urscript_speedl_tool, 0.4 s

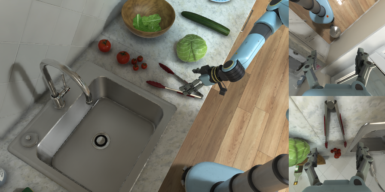R 266 917 626, -55 78 29, -49 -2 -87, 104. L 469 582 -142, 0 100 0, 27 0 -96, 104. Camera 1915, 7 86 51, 100 -8 0

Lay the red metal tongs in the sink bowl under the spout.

speedl(in_tool([0.010, -0.022, 0.100, 0.00, 0.02, 0.00]), a=5) # right
rq_move(14) # right
speedl(in_tool([0.000, 0.000, 0.000, 0.00, 0.00, 0.00]), a=5) # left
rq_move(0) # left
